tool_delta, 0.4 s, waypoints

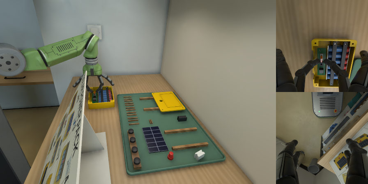R -382 275 81, 0 100 0, 63 0 78, 126, tips 18 -74 147, 18 74 147, -18 74 147, -18 -74 147. L -219 391 716, -2 100 7, 97 1 22, 126, tips 18 100 130, 18 -104 128, -18 -13 147, -18 13 146. Base. Camera 1237, 2 49 87, 100 -5 0

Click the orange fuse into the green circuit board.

R500500500500500500500 L499500498500511500500t500500500i500500500m500500500r500500500 B500500500
